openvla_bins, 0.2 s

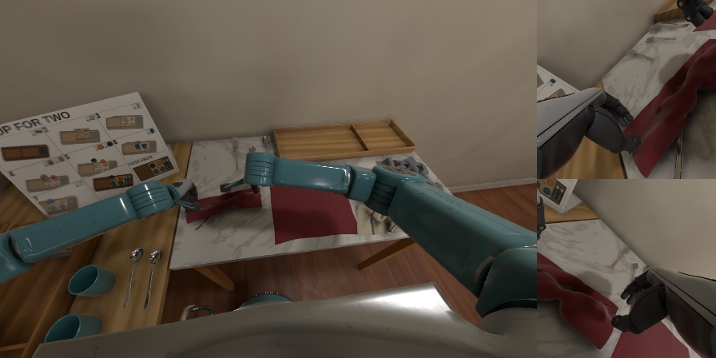R -47 19 604, 0 61 79, -13 -78 61, 33, tips 15 23 125, 21 71 125, 4 71 125. L -257 80 609, 0 61 79, 13 79 -61, 27, tips 15 -26 125, 21 -68 126, 4 -68 125. Base. Camera 1402, 0 -61 -79

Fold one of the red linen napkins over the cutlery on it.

128 128 127 129 128 128 89 128 128 128 128 128 128 128 128 128 128 131 131 128 128 128 73 128 128 128 128 128 128 128 128 128 128 128 128
